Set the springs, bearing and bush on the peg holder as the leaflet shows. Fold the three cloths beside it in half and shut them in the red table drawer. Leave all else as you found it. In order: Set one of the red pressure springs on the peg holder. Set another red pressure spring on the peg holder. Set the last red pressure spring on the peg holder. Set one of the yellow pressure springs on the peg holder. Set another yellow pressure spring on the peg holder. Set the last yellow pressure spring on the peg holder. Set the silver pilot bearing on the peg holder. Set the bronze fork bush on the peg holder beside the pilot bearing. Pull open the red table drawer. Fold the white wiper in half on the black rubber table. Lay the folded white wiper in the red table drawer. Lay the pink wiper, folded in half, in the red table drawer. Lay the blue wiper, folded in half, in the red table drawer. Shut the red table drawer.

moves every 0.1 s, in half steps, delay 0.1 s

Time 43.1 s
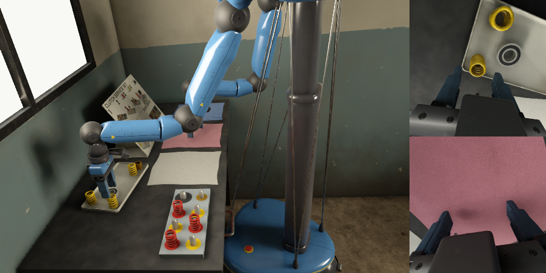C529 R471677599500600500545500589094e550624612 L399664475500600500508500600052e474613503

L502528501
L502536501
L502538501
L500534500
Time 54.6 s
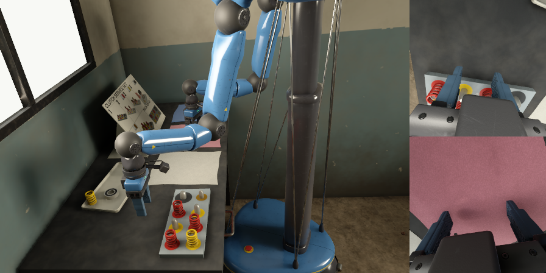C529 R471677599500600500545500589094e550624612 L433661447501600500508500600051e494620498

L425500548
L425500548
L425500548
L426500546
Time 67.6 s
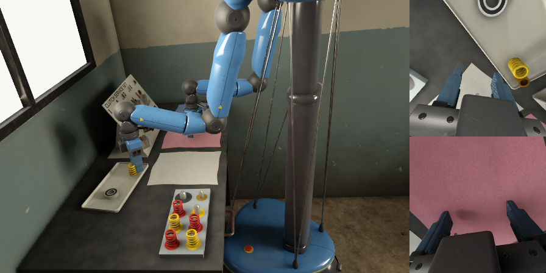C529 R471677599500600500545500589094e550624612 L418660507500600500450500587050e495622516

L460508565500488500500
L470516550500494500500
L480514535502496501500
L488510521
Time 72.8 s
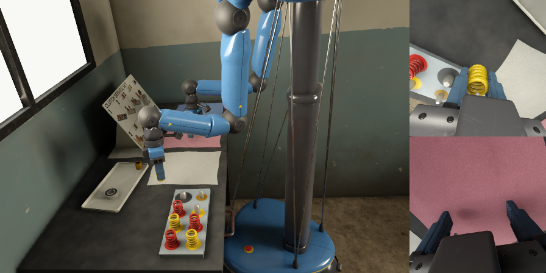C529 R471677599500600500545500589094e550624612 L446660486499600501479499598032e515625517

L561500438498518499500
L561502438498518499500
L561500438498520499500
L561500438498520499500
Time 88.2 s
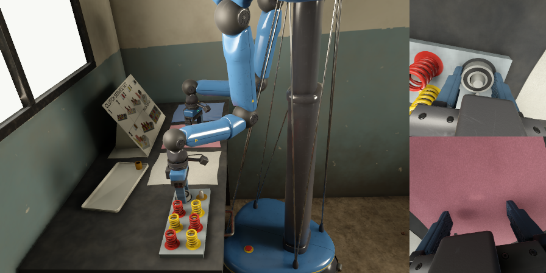C529 R471677599500600500545500589094e550624612 L463676475500600500509500600051e526625525

hold
hold
hold
hold
hold
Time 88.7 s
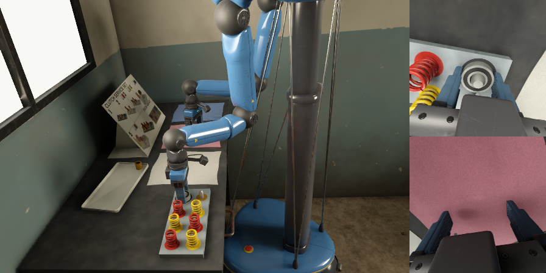C529 R471677599500600500545500589094e550624612 L463676475500600500509500600051e526625525

L500500500500500500513
hold
hold
hold
hold
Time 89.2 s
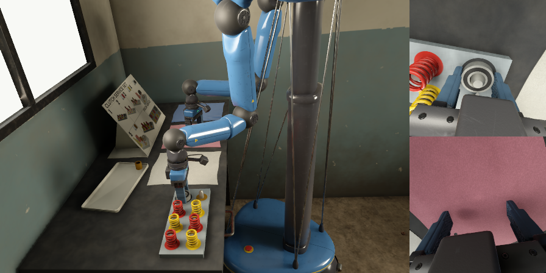C529 R471677599500600500545500589094e550624612 L463676475500600500509500600052e526625525

hold
hold
hold
L500486500
L500472500
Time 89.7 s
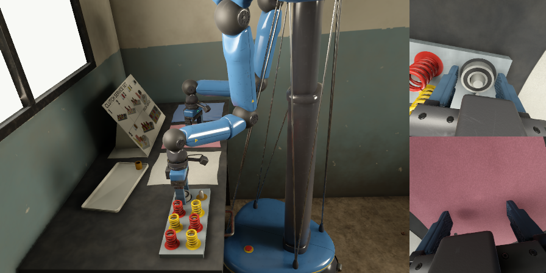C529 R471677599500600500545500589094e550624612 L463676475500600500509500600064e526625525

L500456500
L495446507
L477456526
L458474546
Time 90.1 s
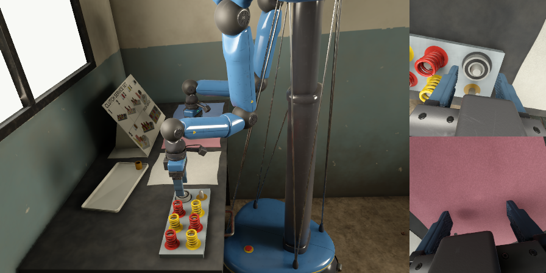C529 R471677599500600500545500589094e550624612 L462666477500600500508500600064e525625524

L446490560
L443498568
L441500571
L439500570
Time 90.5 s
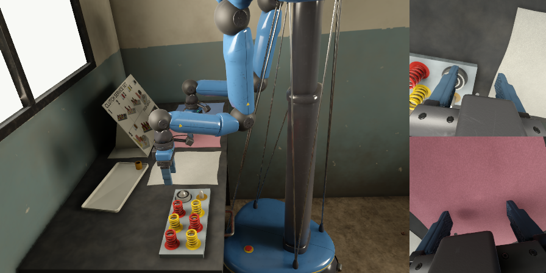C529 R471677599500600500545500589094e550624612 L450664490500600499509500600064e522625521

L439502570
L439502570
L437500569
L437500569
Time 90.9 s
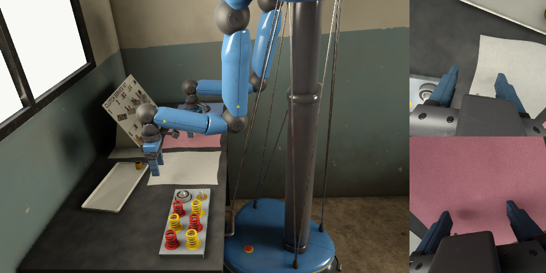C529 R471677599500600500545500589094e550624612 L437664506500600499509501600064e514625518

L439502570
L439502570
L439500570
L440500568
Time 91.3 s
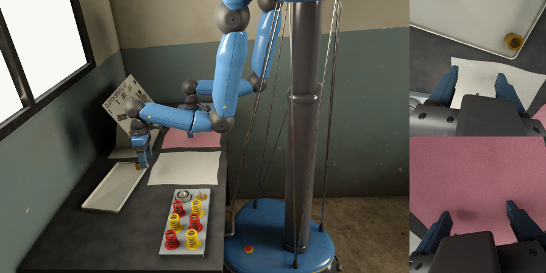C529 R471677599500600500545500589094e550624612 L423664521500600500509500600064e502624519

L450506558
L461510546
L475510532
L485508519
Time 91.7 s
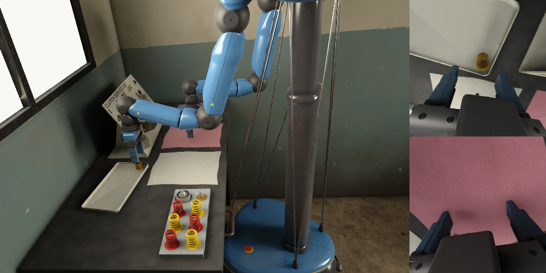C529 R471677599500600500545500589094e550624612 L413666533500600500509500600064e491622522

L494504508
hold
L500498500
hold
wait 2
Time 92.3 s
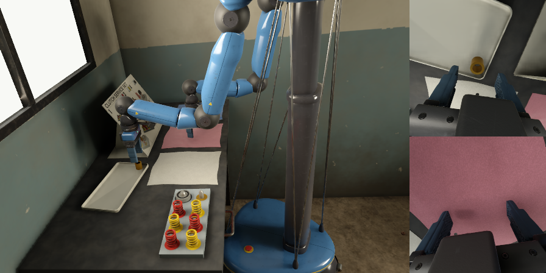C529 R471677599500600500545500589094e550624612 L412667535500600500509500600064e489621523

L500506500500500500493
L500514500
L501522498
L501530498
L498530499500498500493
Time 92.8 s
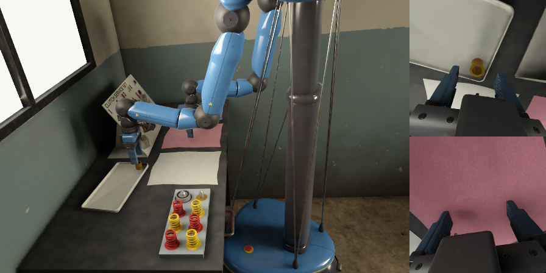C529 R471677599500600500545500589094e550624612 L412670535500600500509500600057e490621523

L500528500
L500520500500500500494
L500512500
L500506500
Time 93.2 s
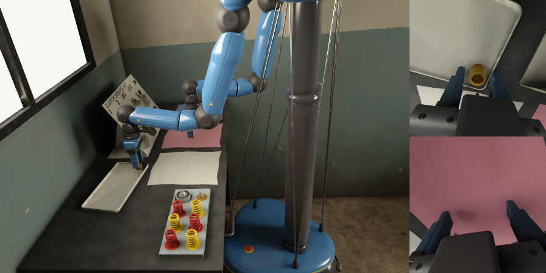C529 R471677599500600500545500589094e550624612 L411676535501600500508500600044e490621523

hold
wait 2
L500498500500500500493
hold
hold
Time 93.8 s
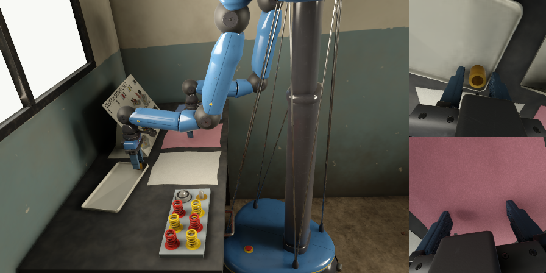C529 R471677599500600500545500589094e550624612 L411677535501600500508500600044e490621523

hold
L500500500500500503493
hold
L503500500500500500493
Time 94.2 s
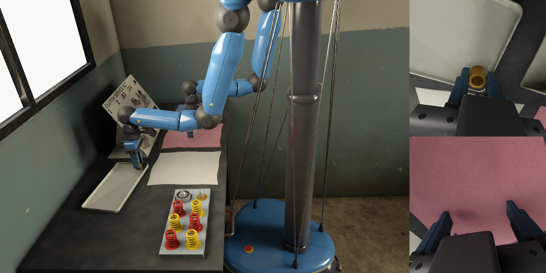C529 R471677599500600500545500589094e550624612 L411677535499600500508500600029e490621522

hold
L500500500
hold
L500500500500500500493
L500500500500500500504
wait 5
L500488500
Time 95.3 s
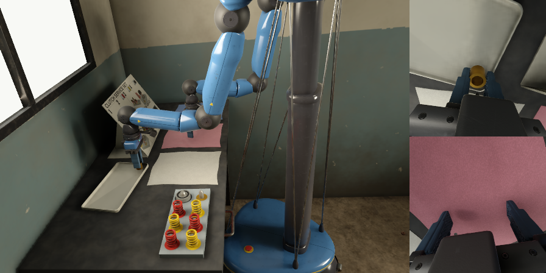C529 R471677599500600500545500589094e550624612 L411677535500600500508500600027e491621522

L500472500
L500454500
L501442498
L512440489
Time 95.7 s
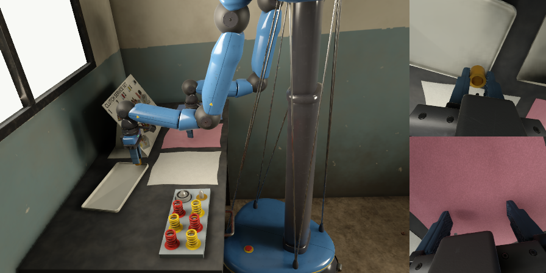C529 R471677599500600500545500589094e550624612 L411669535500600500508500600027e490621522

L525448478
L544472462
L561492448
L567500442
